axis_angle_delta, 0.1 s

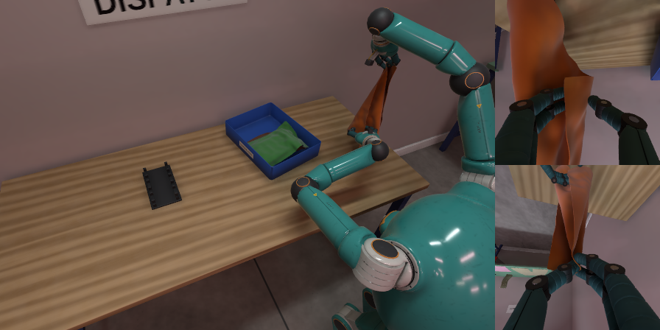R 534 -266 452, 8 -63 -77, 99 12 0, 0, tips 0 -5 145, 12 3 147, -12 2 147. L 527 -231 166, 73 -57 -37, 61 79 0, 30, tips 0 24 146, 12 -23 147, -12 -23 147. Base. Camera -27 711 977, 57 -39 -72, -55 -83 1

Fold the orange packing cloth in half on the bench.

right position: 0.0 0.0 0.0; thumb: 0.0 1.3 -0.6; index: 0.0 -1.1 -0.5; middle: 0.0 -1.1 -0.5
left position: 0.2 -0.2 -0.2; gripper: 2.0; thumb: 0.0 -0.6 0.0; index: 0.0 0.5 0.0; middle: 0.0 0.5 0.0
base: 0.0 0.0 0.0
